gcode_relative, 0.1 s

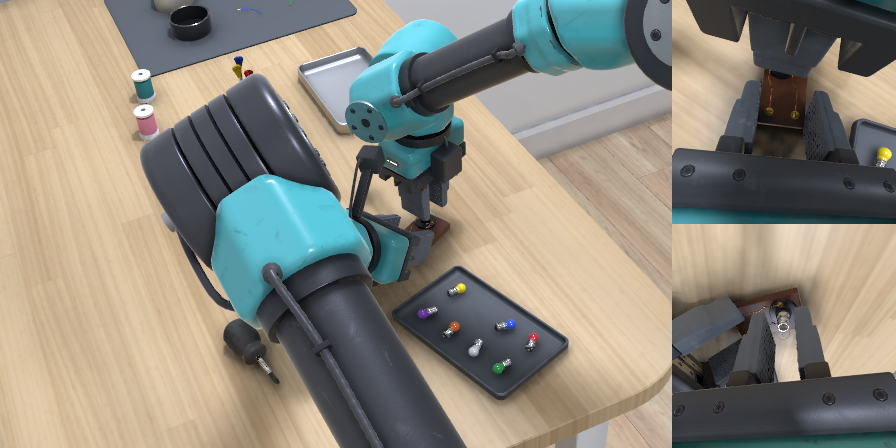R 750 -12 48, 0 0 -100, 37 -93 0, 21. L 723 28 23, 39 -75 -53, -89 -46 0, 39. Camera -116 383 873, 71 -23 -67, -39 -92 -9

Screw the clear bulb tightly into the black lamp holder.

T1 G91 G1 X0.0 Y0.0 Z0.0 A0.0 B0.0 C0.0 S8.6
T2 G91 G1 X0.0 Y0.0 Z0.0 A0.0 B0.0 C0.0 S31.3
